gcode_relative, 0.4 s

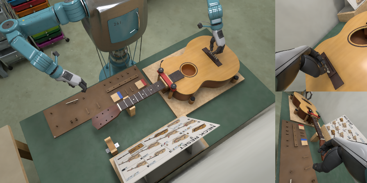R 367 -401 204, 0 0 -100, 77 64 0, 41, tips 15 19 125, 24 74 126, 6 74 125. L 521 385 150, 0 0 -100, -100 0 0, 8, tips 16 -35 124, 24 -58 125, 6 -59 125. Base. Camera 919 -389 1089, -38 24 -89, 52 85 0

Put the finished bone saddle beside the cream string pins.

T2 G91 G1 X0.2 Y-0.3 Z21.5
T2 M100 (thumb) -1.3 -0.1 1.1
